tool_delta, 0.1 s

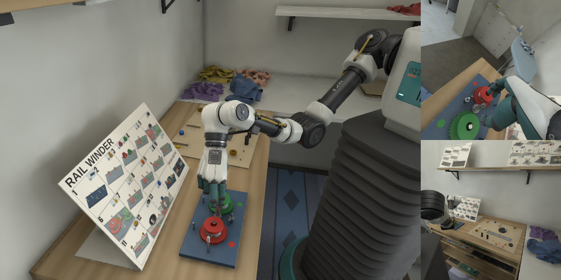R 25 531 541, 0 100 -1, -11 -1 -99, 49, tips 15 15 124, 24 79 125, 6 79 125, -10 40 66, -22 40 59. Base. Camera 642, 0 54 84, 100 0 0

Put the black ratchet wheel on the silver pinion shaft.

R499500499501500500501t500499500i500500500m500500500r500500500l501500500 B500500500
